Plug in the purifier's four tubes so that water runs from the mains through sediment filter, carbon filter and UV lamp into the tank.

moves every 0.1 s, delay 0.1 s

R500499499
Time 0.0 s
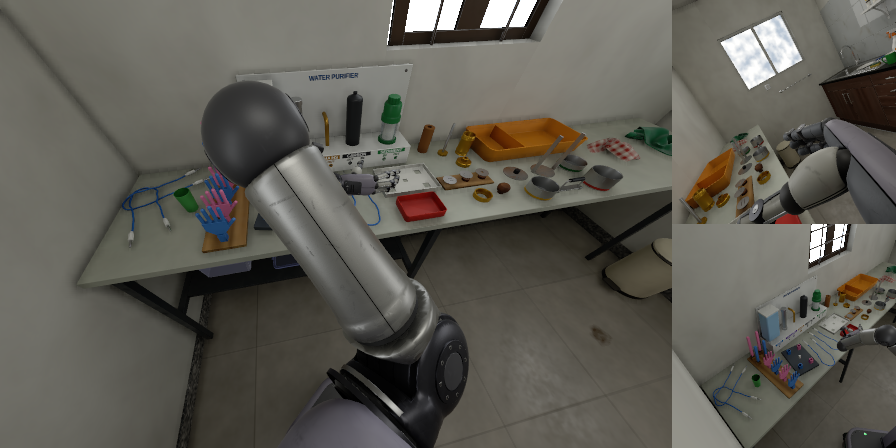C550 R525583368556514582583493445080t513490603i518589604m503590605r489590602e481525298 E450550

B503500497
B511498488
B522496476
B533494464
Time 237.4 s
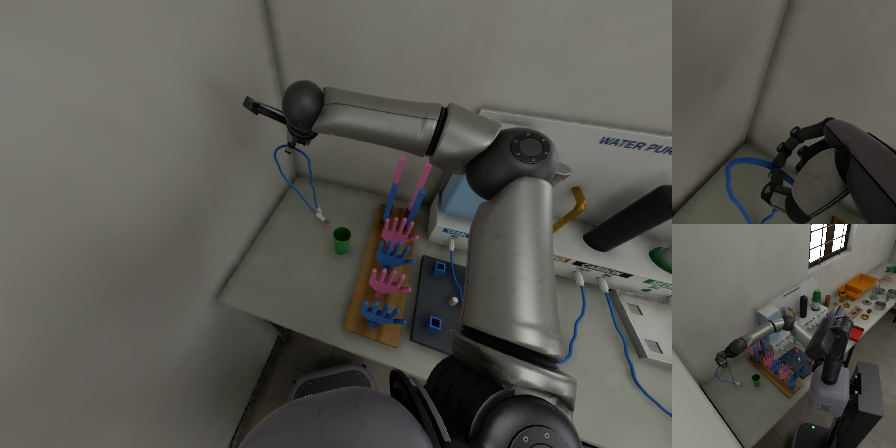C553 R472577369458590512528500596000t515527590i518541592m506538554r492536548e552543307 E489553

R505450495501496501500
R506450494501496501500
R508449490500496501500t500507498i499494496m500500499
R510449487500496501500t500508497i500493495
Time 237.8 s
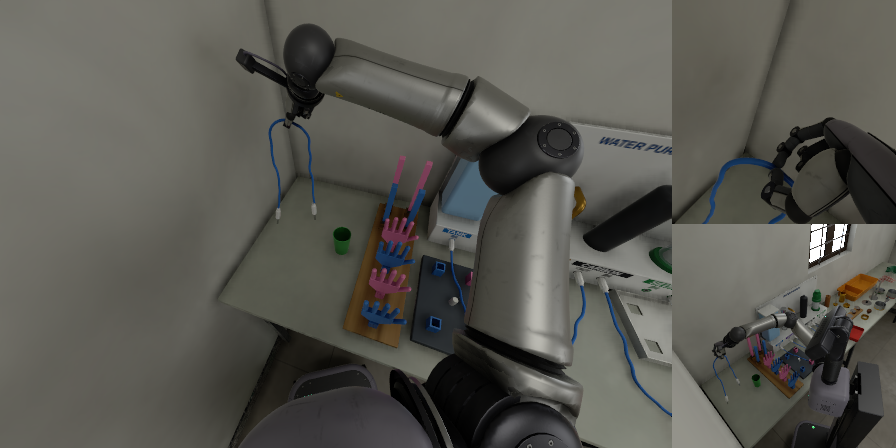C553 R474561368456589510523500597000t515527590i518541592m506538554r492536548e553538304 E489553

R512449482500496501500t500509496i500492494r500501499
R514450479500496501500t501510496i502490493
R515450476500495501500t501511495i503489492
R516450474500495501500
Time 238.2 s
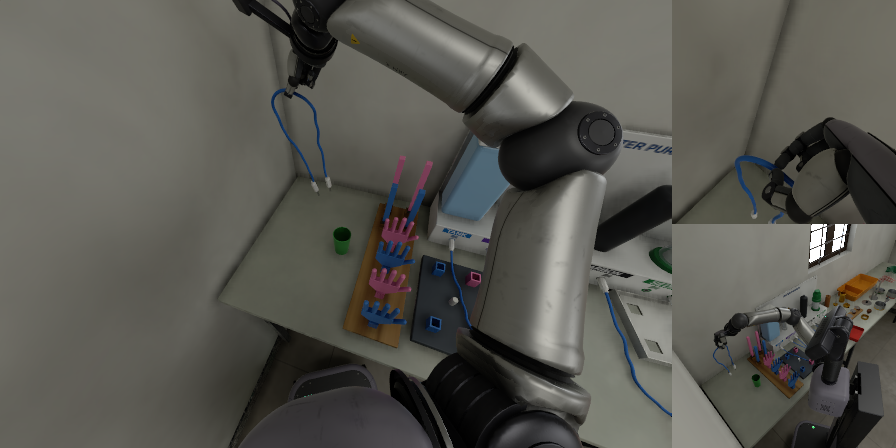C553 R478544363455589508519500598000t515528591i516542592m506538553r492536547e555533300 E489553

R516451474501495501500i503489491
R517452474501495501500
R520455473500495501500
R523458473500495501500
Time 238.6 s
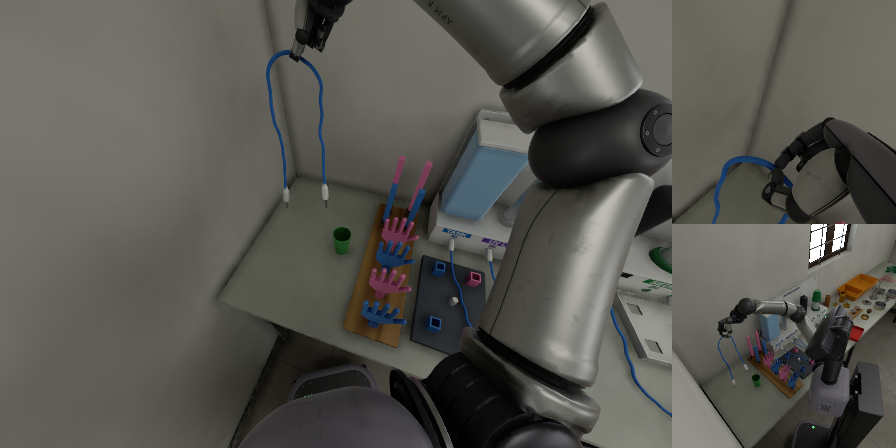C553 R484528355453588506513500599000t515528591i516542592m506538553r492537547e558528296 E489553

R527465472500495501500
R531471472500495500500
R535479473500495500500t501510495i502490492
R537484474500495500500t501507497i502493495
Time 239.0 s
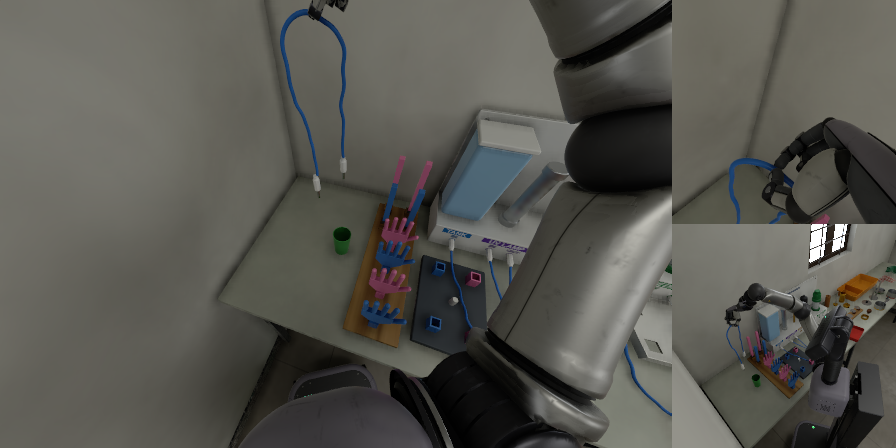C553 R493515346452588504507500600000t515528591i516542592m506538553r492537547e562525291 E489553

R537489476500495500500t500506497
R537492477500495500500
R533494478
R529495481500497500500
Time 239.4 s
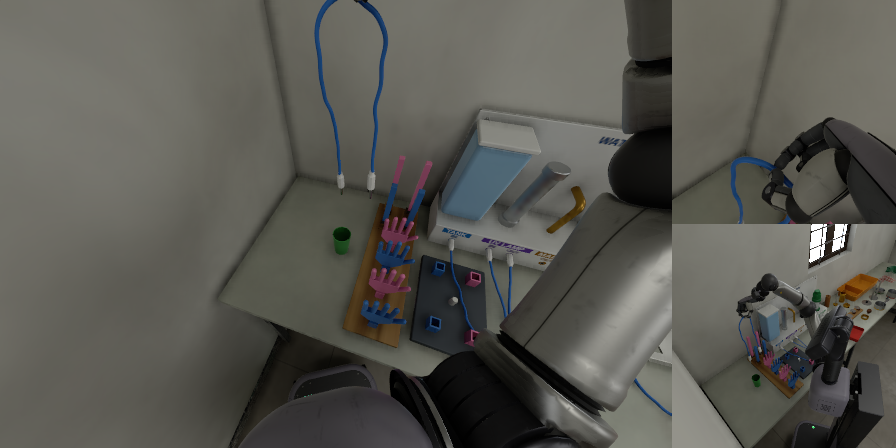C553 R505511338451587501502500600000t515528591i516542592m506538553r492537547e571527286 E489553

R521496485499497499500r500499501
R514497490
R507498495
hold
